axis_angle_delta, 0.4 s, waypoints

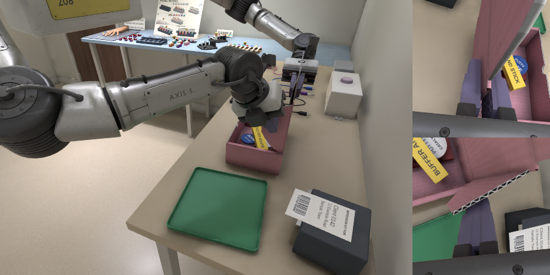R 552 105 176, 27 53 -81, 89 19 42, 0. L 519 316 171, 27 -86 -44, -96 -29 0, 6. Base. Camera 731 -339 464, -53 62 -58, 77 64 -2

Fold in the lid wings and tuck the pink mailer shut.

right position: -2.0 1.8 0.0; rotation: 0.03 0.62 0.78 0.3; gripper: 0.0
left position: 0.1 0.1 0.0; rotation: 0.04 0.05 1.00 1.4; gripper: 0.0
base: 0.0 0.0 0.0
